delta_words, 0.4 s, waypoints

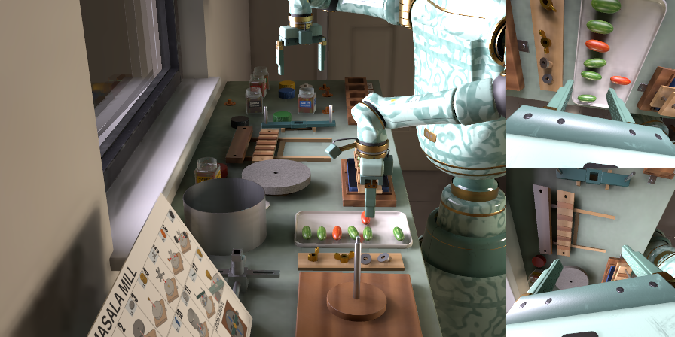R 117 524 1906, 0 100 -1, 96 0 29, 110. L 230 684 1354, 0 100 1, 14 -1 99, 61. Base. Camera 774, -2 40 92, 100 4 0

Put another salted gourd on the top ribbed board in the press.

R right 0 L left 2 down 64 away 2 tipaway 0 B500500500
